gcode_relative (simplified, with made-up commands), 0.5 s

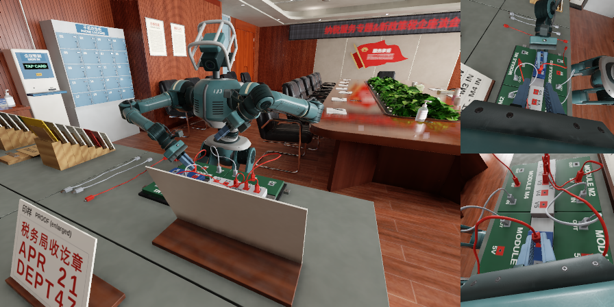R 408 90 96, -19 69 -70, 96 27 0, 15. L 431 249 268, 0 -73 -69, -100 0 0, 30. Base. Camera 1094 631 512, -82 -42 -38, -46 89 -1

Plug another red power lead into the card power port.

T1 G91 G1 X0.3 Y-0.3 Z-8.8 A0.0 B0.0 C0.0 S0.0
